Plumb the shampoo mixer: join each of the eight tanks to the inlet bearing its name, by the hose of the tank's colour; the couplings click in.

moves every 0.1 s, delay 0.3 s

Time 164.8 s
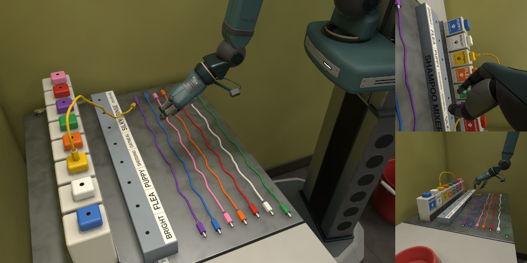C540 R480644441451585522437483424015t516526624i516568625m506544574e548518463

R500496522491515492500
R500496521491515492500
R500496521491515492500
R500496521491515492500
R500497521492515493500
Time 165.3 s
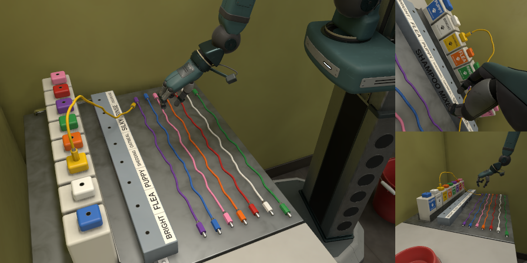C540 R481642451471594516418484446015t516526624i516568625m506544574e550514470

R500497521492515493500
R500497520492514494500
R500497518493513494500
R500498514495510495500
R500498510496507497500
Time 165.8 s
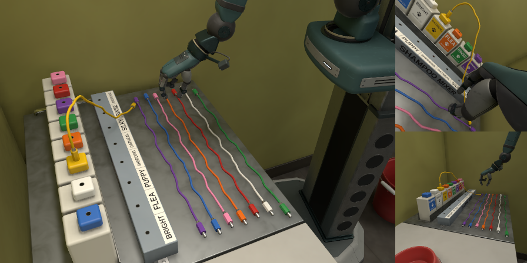C540 R482641461487599506405489472015t516526624i516568625m506544574e552511476

R500499506498504499500
hold
hold
hold
R497502506500501500500
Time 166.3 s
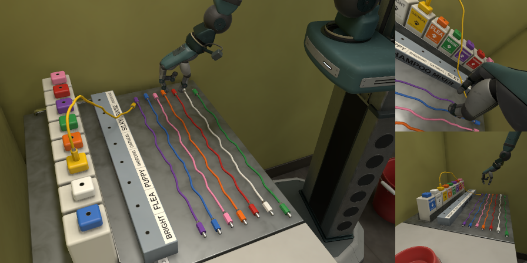C540 R482640466495600499401494489015t516526624i516568625m506544574e553510479

R493504514501502499500
R488506522501504499500
R483508528501505499500
R477512534502506499500
R471515537502505499500
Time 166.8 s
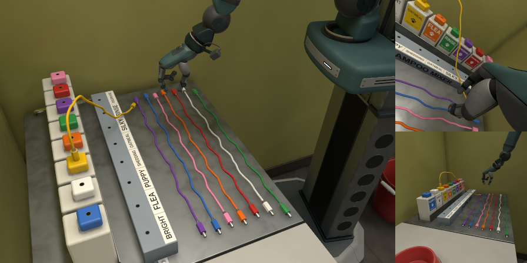C540 R481640469495600500401495490015t516526624i516568625m506544574e552511480

R466517536502505499500
R463519533502504499500
R461521528502503499500
R459523524502502499500
R459525521502501499500
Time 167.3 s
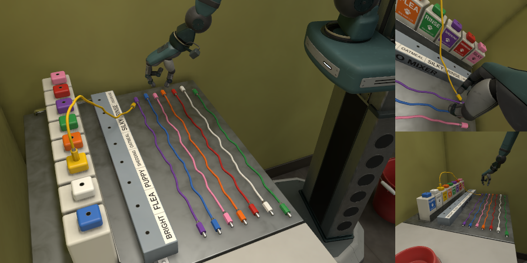C540 R468647485497600503400497499015t516526624i516568625m506544574e543519487

R461528519
R468531514501500500500
R477533510501500500500
R488530506
R496523502
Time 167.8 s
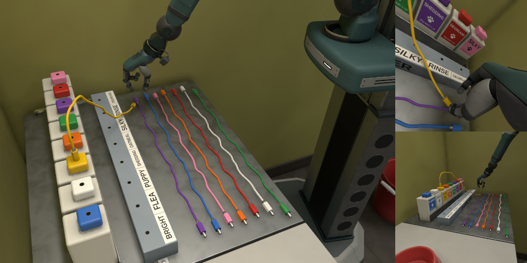C540 R448659497500600505400500502015t516526624i516568625m506544574e531537492

R500512500
R500504500
hold
hold
R501504500
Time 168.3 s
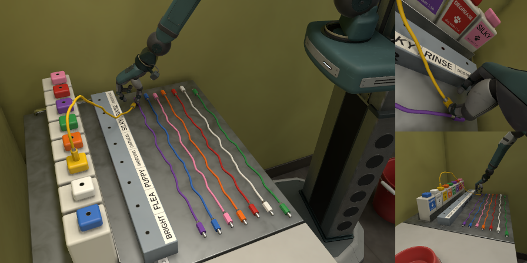C540 R442672500501600506400500502015t516526624i516568625m506544574e525550494

R501508500499501500500
R500511500
R500512500
R501511500
R500508500
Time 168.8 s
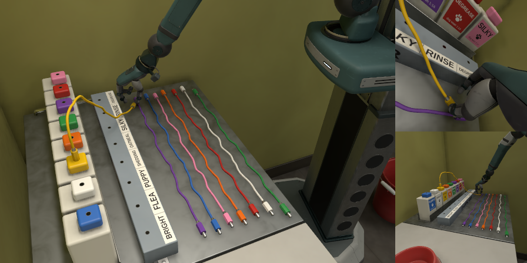C540 R442674500500600506400500503015t516526624i516568625m506544574e525552494

R499504500
R500502500
Rt499500500
hold
hold
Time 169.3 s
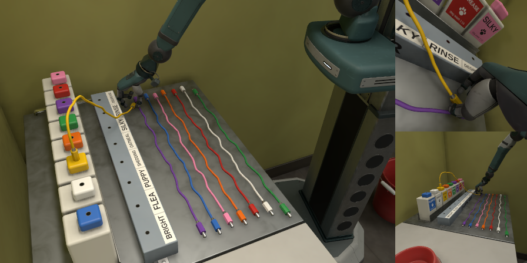C540 R442678500500600506400500503015t516526624i516568625m506544574e524555494

hold
Rt499500501
hold
hold
hold
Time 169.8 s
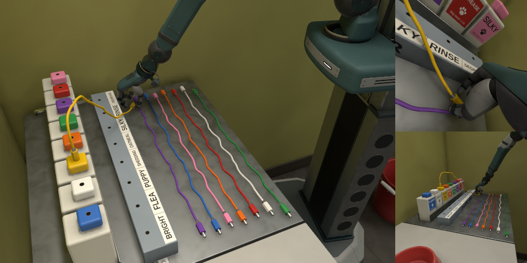C540 R442678500500600506400500503014t515527624i516568625m506544574e524555494

hold
R500501500
Rt500500499
hold
Rt500507499i499496500
Rt500505500
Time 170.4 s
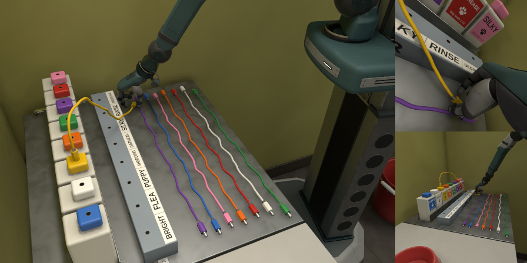C540 R442678500501600506400500503015t515526625i516568625m506544574e524555494

Ri500496500
Rt500504500i500495500
Rt500504500
Rt500504500i500495500
Rt500499500
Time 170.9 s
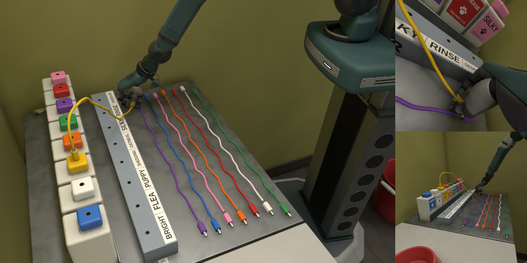C540 R442679500501600506400500503008t515531624i515564625m506544574e524555494

Rt501506498i501493498m500500499
Rt502514495i503486495m500500497
Rt502522492i503481492
Rm500500497
Rt502520493i503482493m500500497
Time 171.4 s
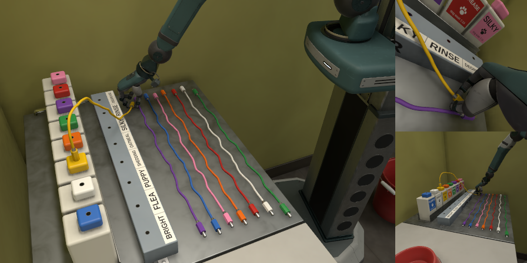C540 R442678500500600506400500503005t515532625i516560626m506544574e524555494

Rm500500497
Rm500500497
Rm500500497
hold
R500499500m500500497
R500496500
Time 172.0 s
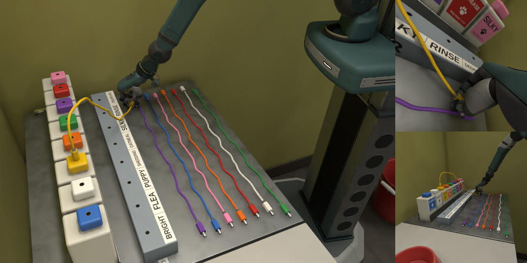C540 R442678500500600506400500503001t515535624i516559625m506544569e524555494

R500492500
R500488500t503519493m500500497
R500488500
hold
hold
hold
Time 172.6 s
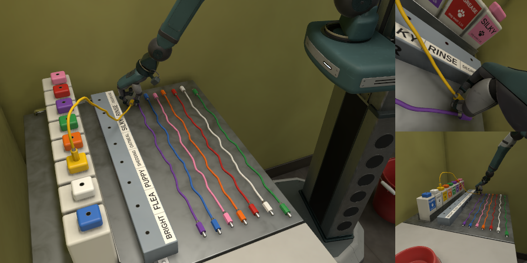C540 R442676500500600506400500503001t515535624i516559625m507544565e524553494

hold
R500499500
hold
Rt503520492i504480491m500501500
R500495500t503523491i504477490
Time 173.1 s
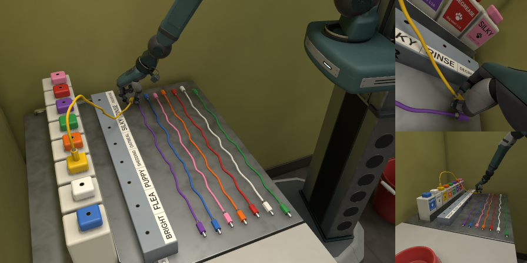C540 R442674500500600506400500503001t515535624i516559625m507544563e525552494

R500488500t503524490i503476489
R502482496498502502500
R505479491496504504500t505523490
R509481484493507506500i504477490
R512485479491509508500
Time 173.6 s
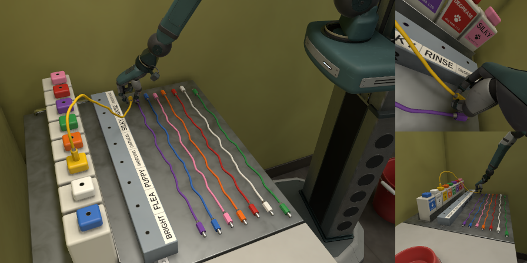C540 R442672500500600506400500503001t514536623i518558625m507545563e525550494

R514489475489510509500
R514492474488510510500
R514493474487509510500
R515493473487509509500
R515493473486508509500
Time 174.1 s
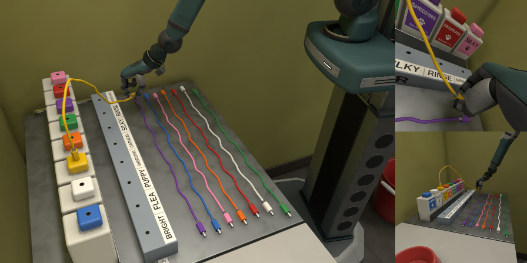C540 R446663491489599493402490516001t515536623i516559625m507545563e529540490

R515494473485508509500
R514494474485507509500
R514494474484506508500
R514494473484506508500
R514494473483505508500
